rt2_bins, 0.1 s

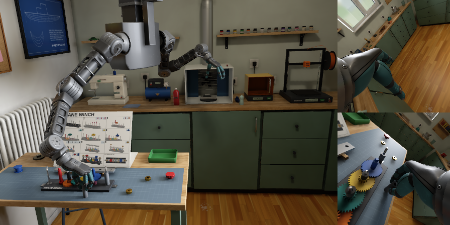R 244 -676 50, 0 0 -100, 86 51 0, 14, tips 15 33 124, 24 63 125, 6 62 125, -10 41 66. L 303 439 354, 0 0 -100, -100 0 0, 96, tips 15 12 123, 21 -106 124, 4 -106 125, -13 -107 122. Base. Camera 1159 -1285 660, -57 77 -28, 81 58 -5

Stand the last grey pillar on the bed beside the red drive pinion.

0 128 128 130 128 128 128 255 128 129 127 128 127 128 128 128 128 128 128 128 128 128 128 128 128 128 0 128 128 128 128 128 128 128 128 128 128 128 128 128 128 128
